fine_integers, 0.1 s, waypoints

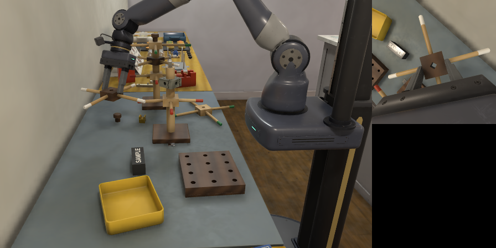R 629 -60 985, 22 36 -91, 86 -51 0, 53. Base. Camera 462 1009 1323, -7 -91 -40, -100 7 1
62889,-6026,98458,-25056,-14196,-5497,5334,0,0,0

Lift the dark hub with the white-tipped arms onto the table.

63499,-5923,93075,-25279,-13891,-5563,4359,-24,22,-4
